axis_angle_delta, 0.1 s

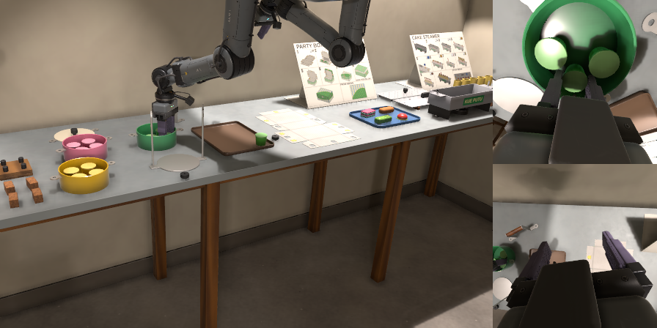R 491 -247 1138, 56 0 -83, 0 -100 0, 94. L 454 195 841, -1 0 -100, 44 -90 0, 43. Base. Camera -898 1161 1469, 64 -65 -41, -70 -71 4

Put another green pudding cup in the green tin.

right position: 0.0 0.0 0.0
left position: 0.0 0.2 0.0; rotation: 0.72 -0.66 0.20 0.3; gripper: 5.8
base: 0.0 0.0 0.0
